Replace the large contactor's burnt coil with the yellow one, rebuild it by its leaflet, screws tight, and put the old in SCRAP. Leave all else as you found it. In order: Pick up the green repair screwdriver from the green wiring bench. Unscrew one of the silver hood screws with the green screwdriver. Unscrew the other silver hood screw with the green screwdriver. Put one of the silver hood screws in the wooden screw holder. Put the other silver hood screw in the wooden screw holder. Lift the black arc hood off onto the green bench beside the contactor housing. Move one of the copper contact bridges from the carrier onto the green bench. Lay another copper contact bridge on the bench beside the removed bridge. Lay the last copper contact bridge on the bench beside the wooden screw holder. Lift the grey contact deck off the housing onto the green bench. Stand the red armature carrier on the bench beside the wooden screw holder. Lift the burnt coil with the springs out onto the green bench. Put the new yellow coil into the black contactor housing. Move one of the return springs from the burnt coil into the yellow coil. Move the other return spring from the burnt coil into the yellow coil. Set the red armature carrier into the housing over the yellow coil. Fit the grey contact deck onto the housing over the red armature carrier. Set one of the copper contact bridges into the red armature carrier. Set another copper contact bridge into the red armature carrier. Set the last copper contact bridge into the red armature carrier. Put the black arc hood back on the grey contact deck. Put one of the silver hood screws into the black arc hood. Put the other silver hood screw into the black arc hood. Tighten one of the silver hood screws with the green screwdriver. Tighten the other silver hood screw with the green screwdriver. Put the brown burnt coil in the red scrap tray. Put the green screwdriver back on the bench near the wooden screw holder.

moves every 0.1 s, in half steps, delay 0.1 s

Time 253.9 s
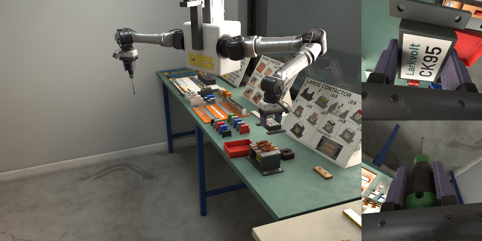C524 R414615700500600500408500539032e399580780 L581653565500600500403500474057e639580612

L457522410
L464542425
L478550455
L495546484
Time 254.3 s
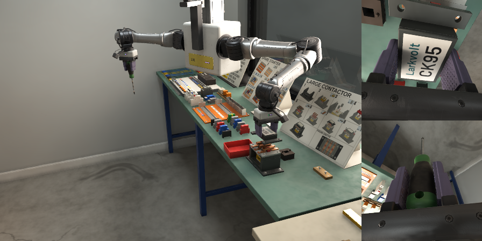C524 R414615700500600500408500539032e399580780 L572660547500600500403500474057e628585599

L503528499
L502510501
hold
hold
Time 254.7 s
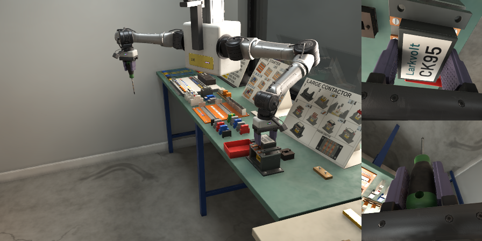C524 R414615700500600500408500539032e399580780 L572664547500600500403500474057e627585598

L500506500
L500512500
L500514500
L500512500
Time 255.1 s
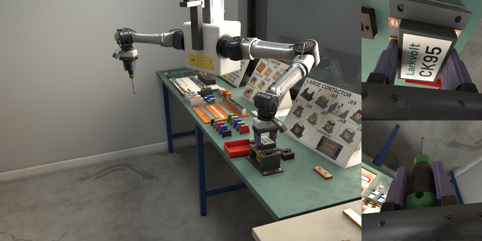C524 R414615700500600500408500539032e399580780 L572666547500600500403500474057e627586597

L500508500
hold
hold
hold
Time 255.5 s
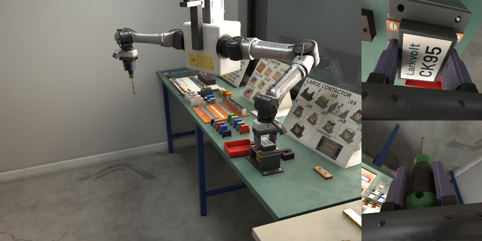C524 R414615700500600500408500539032e399580780 L572667547500600500403500474057e626586597

L500500500500500500510
hold
hold
hold
L500488500
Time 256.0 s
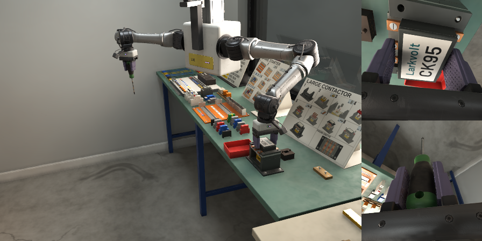C524 R414615700500600500408500539032e399580780 L572667547500600500403500474067e626586597

L500468500
L515458492499500502460
L543464477502500501460
L569480466502500501460
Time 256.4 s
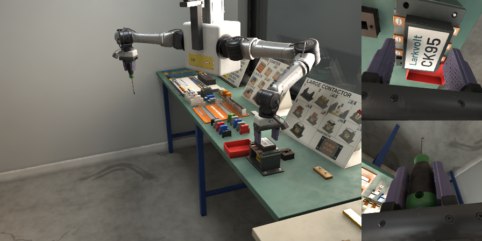C524 R414615700500600500408500539032e399580780 L576660545500600500403500474063e629584600

L584500460500500500460e515504515
L590514457498500499468e509506509
L588520456
L590526457
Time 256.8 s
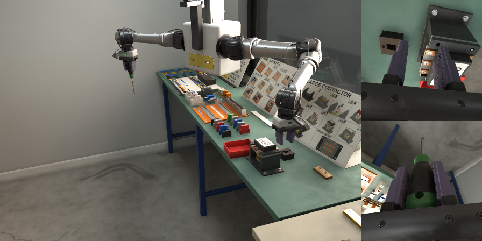C524 R414615700500600500408500539032e399580780 L594662535499600500403499474027e631585602

L588528456500500500500
L588532456
L586536456
L579540460
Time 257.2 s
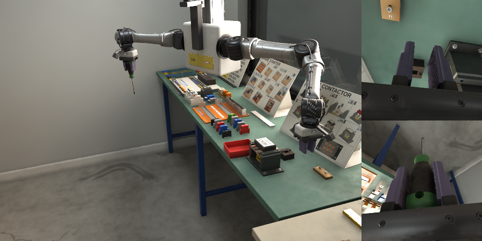C524 R414615700500600500408500539032e399580780 L613668525499600500403499474022e627587598

L573546463
L555546472
L534540482
L516528490
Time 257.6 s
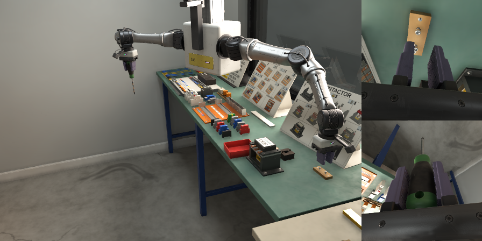C524 R414615700500600500408500539032e399580780 L626678519499600500403499474022e618592590

hold
hold
hold
L503518490
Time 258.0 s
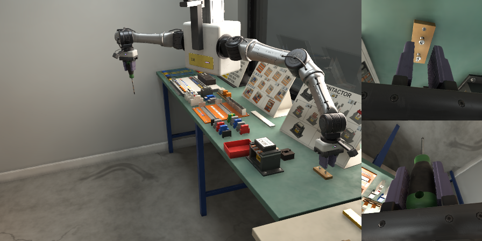C524 R414615700500600500408500539032e399580780 L626679519499600500403500474022e617593590

L505536482
L501540485
L501536494
L503522499
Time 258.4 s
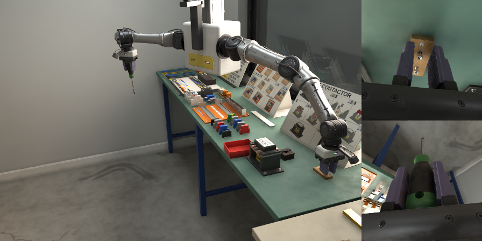C524 R414615700500600500408500539032e399580780 L627687516499600500403499474022e608601585

hold
hold
L498500499500500500478
hold
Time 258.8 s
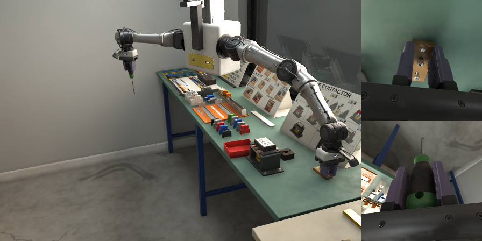C524 R414615700500600500408500539032e399580780 L627688516499600500403499474022e608602585

hold
hold
hold
hold
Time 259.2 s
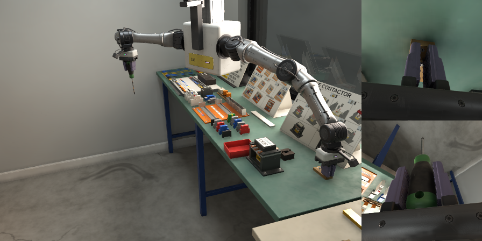C524 R414615700500600500408500539032e399580780 L627688516500600500403500474008e608602585

hold
hold
L500480500
L496460503
L479448510
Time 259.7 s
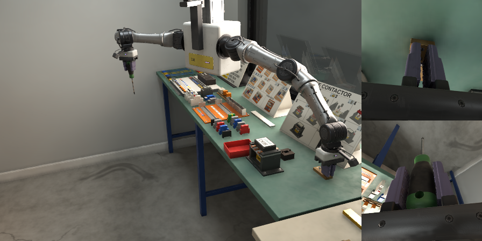C524 R414615700500600500408500539032e399580780 L626684516500600500403500474008e611598586

L454446519
L433446526
L422450529
L418454532
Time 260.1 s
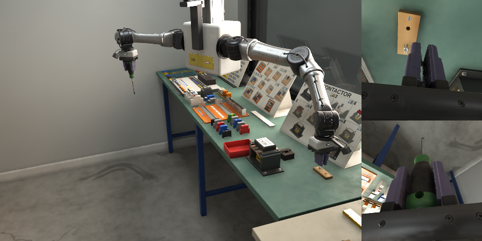C524 R414615700500600500408500539032e399580780 L614672521500600500403500474008e623589594

L415458533
L413464534
L412468535
L415476535
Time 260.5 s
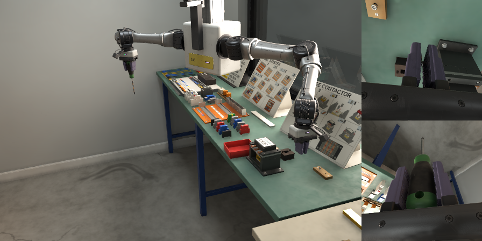C524 R414615700500600500408500539032e399580780 L598664528500600499403500474008e627586598

L425486531
L446504522
L469516511
L487514504
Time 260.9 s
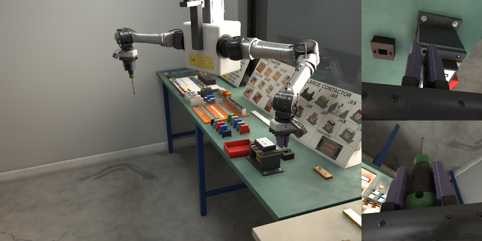C524 R414615700500600500408500539032e399580780 L584663534500600500403500474008e626586597

hold
hold
hold
L500502500
L500506500
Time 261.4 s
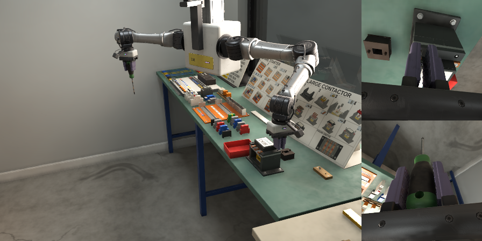C524 R414615700500600500408500539032e399580780 L583664534499600500403500474008e626586597

L500508500
L500508500
L500508500
L500508500
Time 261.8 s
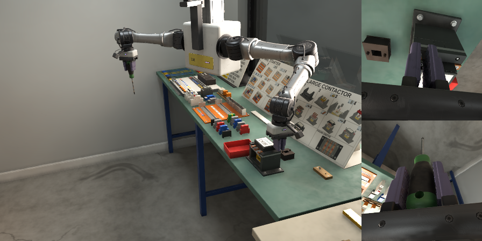C524 R414615700500600500408500539032e399580780 L583666534499600500403500474008e625587596

L500508500
L500510500
L500510500
L500510500
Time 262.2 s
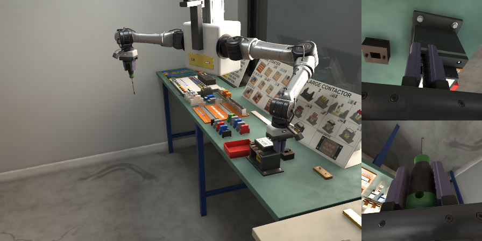C524 R414615700500600500408500539032e399580780 L583668534499600500403499474008e625587596

hold
L500502500
hold
hold
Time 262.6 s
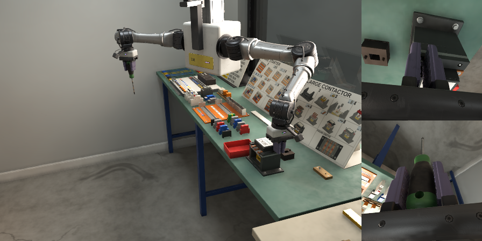C524 R414615700500600500408500539032e399580780 L583669534500600500403500474008e624587595

L500498500500500500512
hold
hold
hold
hold
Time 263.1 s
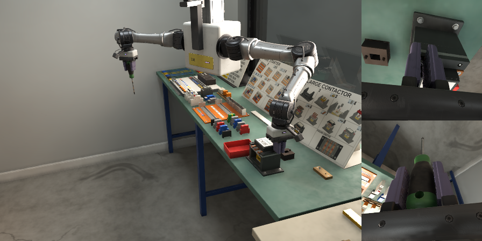C524 R414615700500600500408500539032e399580780 L583669534500600500403500474019e624587595

hold
L500488500
L500468500
L519460498
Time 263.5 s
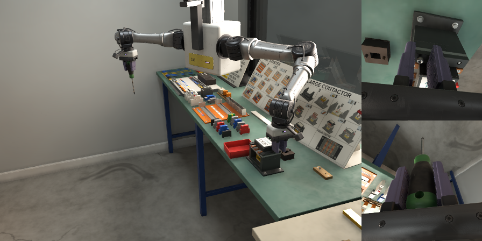C524 R414615700500600500408500539032e399580780 L583666534500600500403500474020e625587596

L548468498e526494525
L575490498500500500503e526496527
L590516499e522496523
L596534498e516498517
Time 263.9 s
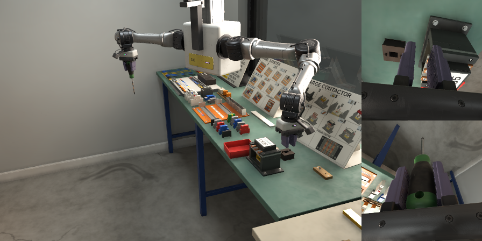C524 R414615700500600500408500539032e399580780 L597663534500600500403500474023e631585601

L594542497
L591546498
L582550498
L564548499
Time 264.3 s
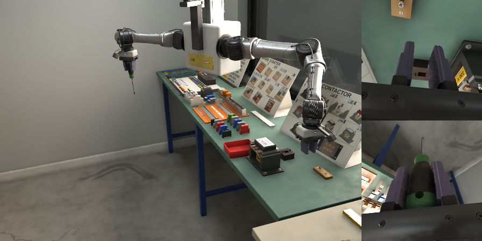C524 R414615700500600500408500539032e399580780 L617673533500600500403500474023e631586602

L538540500
L519528498
hold
L503502499
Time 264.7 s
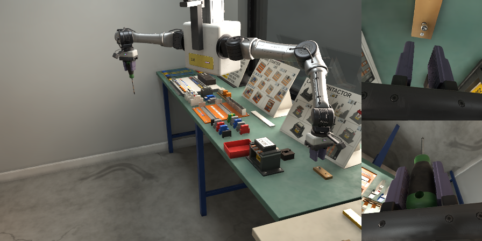C524 R414615700500600500408500539032e399580780 L622679532500600500403500474023e629588600

L500500500
hold
L500510496
L503526486
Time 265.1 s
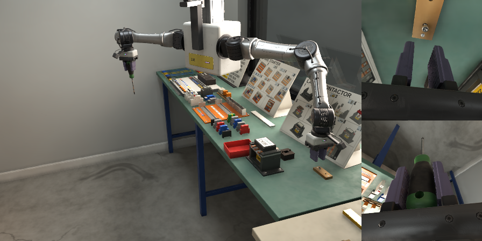C524 R414615700500600500408500539032e399580780 L623680532500600500403500474023e629588599

L505536482
L502536488
L502526496
L502512501
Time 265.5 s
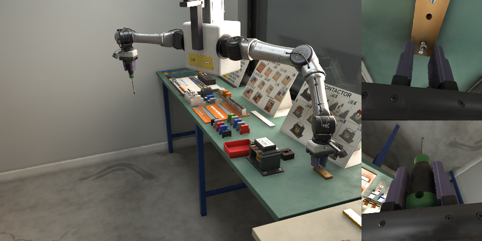C524 R414615700500600500408500539032e399580780 L623687529500600500403500474023e623591594

L502504501
hold
L498500499500500500477
hold
hold
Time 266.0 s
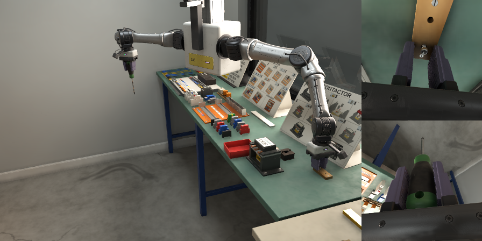C524 R414615700500600500408500539032e399580780 L623688529500600500403500474023e623591594

hold
hold
hold
hold
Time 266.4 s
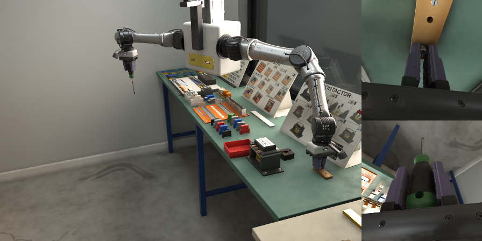C524 R414615700500600500408500539032e399580780 L623688529500600500403500474008e623591594

hold
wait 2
L499480502
L494458503
L473446513
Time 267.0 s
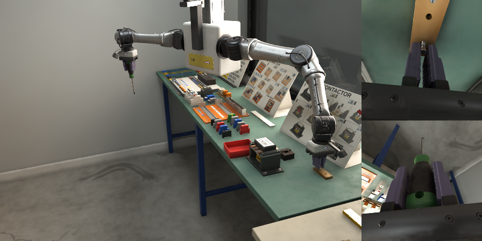C524 R414615700500600500408500539032e399580780 L623683530500600500403500474008e626590596

L450442523
L430442531e534480538
L421446536e526486529
L415450537e519490524
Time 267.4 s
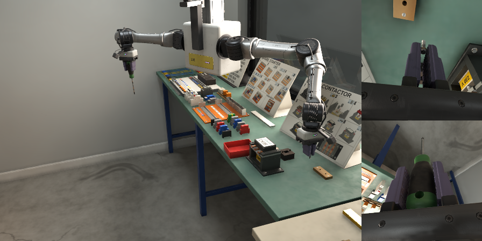C524 R414615700500600500408500539032e399580780 L607669537500600500403500474008e633585604

L414454539
L414458541
L411460542
L409464541
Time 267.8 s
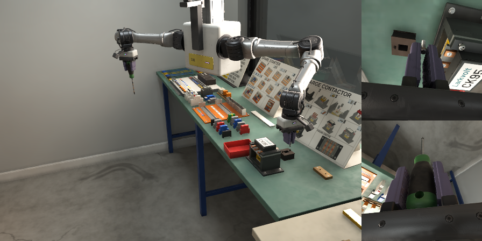C524 R414615700500600500408500539032e399580780 L588660546500600499403500474008e635583606

L408470543
L408478543
L408488543
L414508539
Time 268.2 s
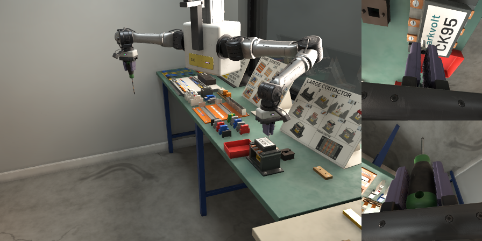C524 R414615700500600500408500539032e399580780 L569656556500600500403500474008e632583603

L426526534
L455536522
L480536508
L496524503
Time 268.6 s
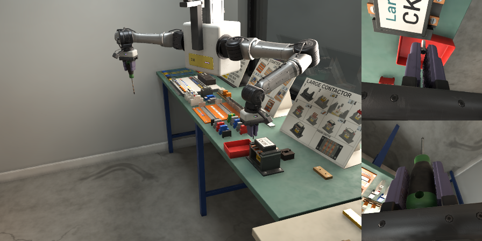C524 R414615700500600500408500539032e399580780 L560663560500600500403500474008e626585597

hold
hold
hold
L500502500
L500506500
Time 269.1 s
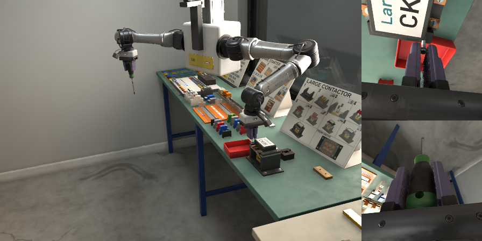C524 R414615700500600500408500539032e399580780 L561664560500600500403500474008e626586597

L500508500
L500508500
L500508500
L500510500
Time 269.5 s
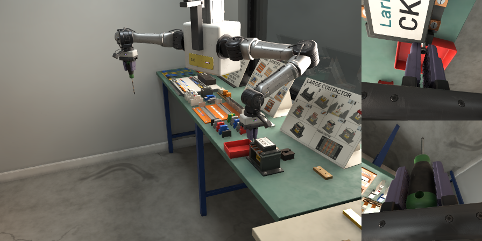C524 R414615700500600500408500539032e399580780 L561666560500600500403500474008e626586597

L500510500
L500510500
L499510497
L499508497
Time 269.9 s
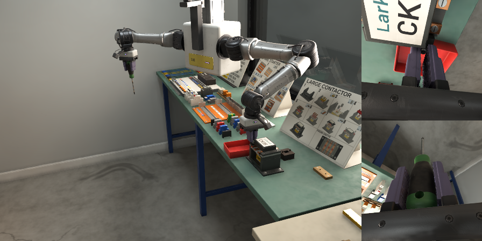C524 R414615700500600500408500539032e399580780 L561668560500600500403500474008e625586596

L500504500
hold
hold
hold
L500500500500500500512
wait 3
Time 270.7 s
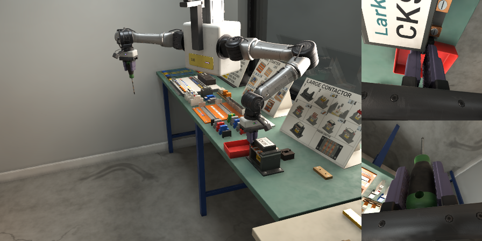C524 R414615700500600500408500539032e399580780 L561668560500600500403500474008e625586596

hold
hold
L500488500
L500466500
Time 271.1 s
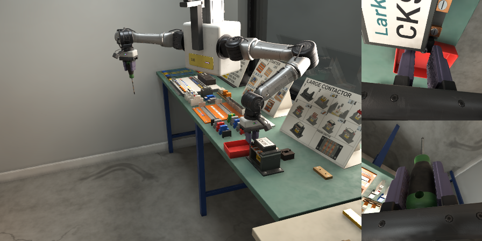C524 R414615700500600500408500539032e399580780 L561668560500600500403500474020e625586596

L486452506500506500540
L460454520500520500540
L433462533500532500540
L415468542500540500538
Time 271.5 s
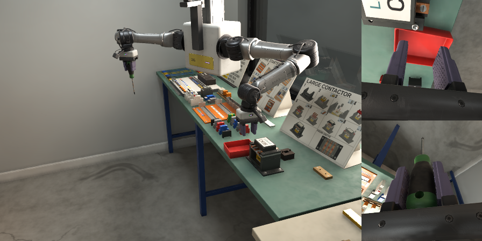C524 R414615700500600500408500539032e399580780 L551657565500600500400500491051e624586595

L407472544498544499500
L404476547498544499500
L403478549500546500500
L405480548500546500500e430520452
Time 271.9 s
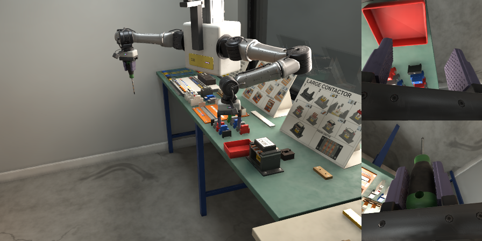C524 R414615700500600500408500539032e399580780 L533652574500600499402500520075e612591586

L405480548500546500500e420514454
L404478547499546502500e412510457
L403480549499546502500
L403482549500546500500
